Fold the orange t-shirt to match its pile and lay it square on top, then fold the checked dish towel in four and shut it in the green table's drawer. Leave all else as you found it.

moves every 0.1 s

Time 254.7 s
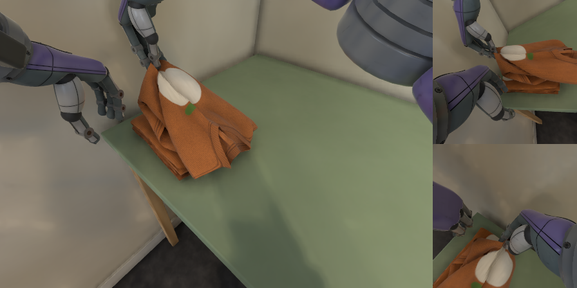C546 R469541340517597485427523564000t509549620i522552625m502559627r488553620e537506290 L454551310499600500477499403043t515482625i521424626m504424625r488424621e381519256 E506546

hold
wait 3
R499501501
R497504502
R495507503501500501500
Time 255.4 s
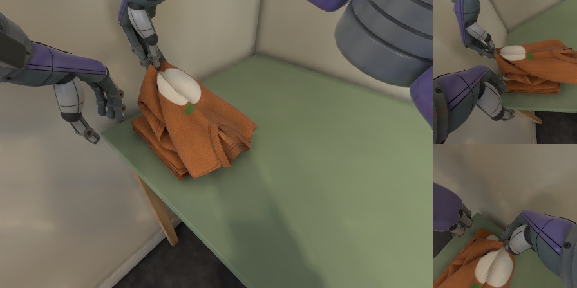C546 R469541341517597485427522564000t509549620i522552625m502559627r488553620e537506290 L454551310499600500477499403043t515482625i521424626m504424625r488424621e381519256 E506546

R495509504
R495510505501500501500
R494511506501500501500
R493511506501500502500
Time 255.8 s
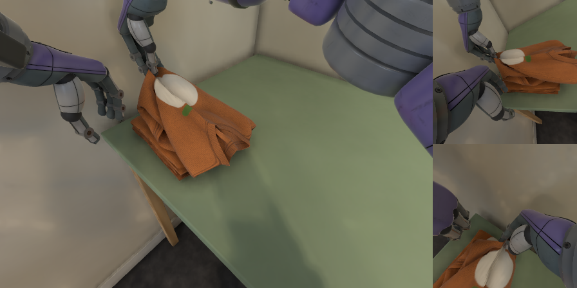C546 R467546342515598487427521565000t509549620i522552625m502559627r488553620e535509290 L454551310499600500477499403043t515482625i521424626m504424625r488424621e381519256 E506546

R493512506502500502500
R493511506502500502500
R493512506502500502500
R494512506502500502500
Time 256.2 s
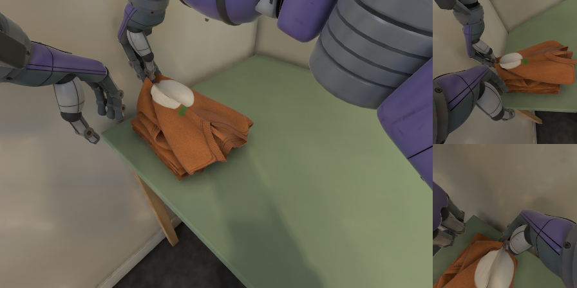C546 R464550345513599489426517565000t509549620i522552625m502559627r488553620e533512291 L454551310499600500477499403043t515482625i521424626m504424625r488424621e381519256 E506546

R494512506502500502500
R494511506502500502500
R494512506502500502500
R494512505502500503500
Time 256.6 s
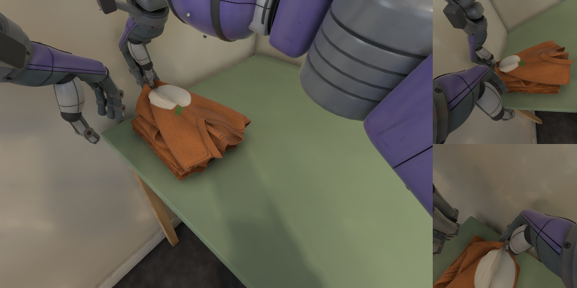C546 R461555348510599491426513565000t509549620i522552625m502559627r488553620e532515291 L454551310499600500477499403043t515482625i521424626m504424625r488424621e381519256 E506546

R494512505502500503500
R494512505502500503500e499504501
R495510505502499502500
R496507504502500502500
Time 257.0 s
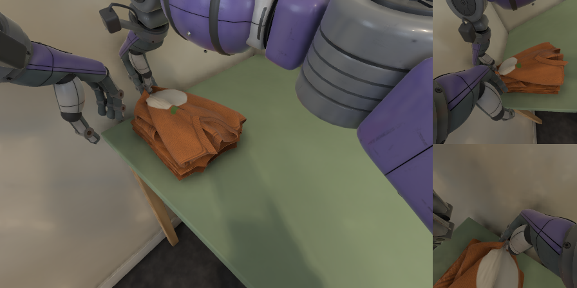C546 R458560350506600494425509565000t509549620i522552625m502559627r488553620e532518291 L454552310499600500477499403043t515482625i521424626m504424625r488424621e381519256 E506546

R497506502
R499503501501500501500
hold
R500500501
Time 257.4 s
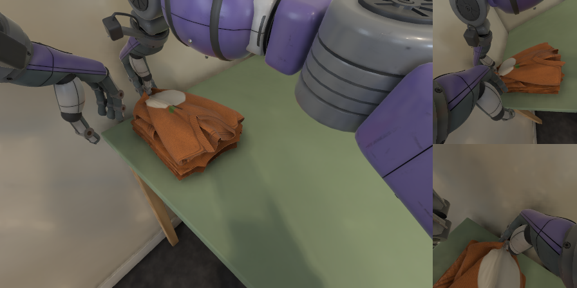C546 R458562350505600495425507566000t509549620i522552625m502559627r488553620e532519292 L454552310499600500477499403043t515482625i521424626m504424625r488424621e381519256 E506546

hold
hold
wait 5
Rt510522489
R501501499t509514494i498488494m502489494r500501501
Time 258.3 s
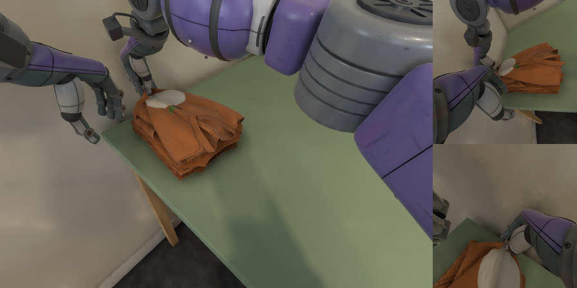C546 R458562351505600495425507566000t509549620i522552625m502559627r488553620e532519292 L454552310499600500477499403043t515482625i521424626m504424625r488424621e381519256 E506546

R501502499t507498501i499499498m502495496r500504501
R501502499t506489504i499504500m502497498r500504502
R501502499t507483505i499508501m502500498r500506501
R501502499500501499500t509483505i499507501m501497498r500503501
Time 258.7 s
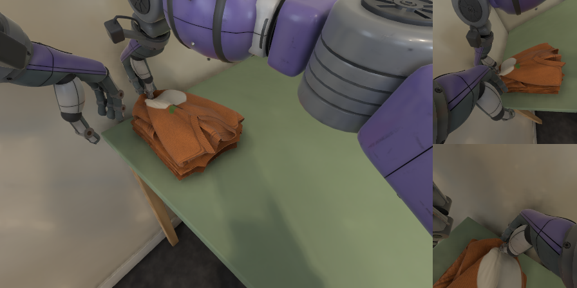C546 R458563350505600496425507566006t514537624i521558626m504559625r488558622e533519292 L454552310499600500477499403043t515482625i521424626m504424625r488424621e381519256 E506546

R501501499t504487501i500508500m500504498r500506500
R501500499t500498500i500502500m500502500r500502500
Rt498496499i500505500m500506500r500506500
R502500499t499499500i500502500m500503501r500503500
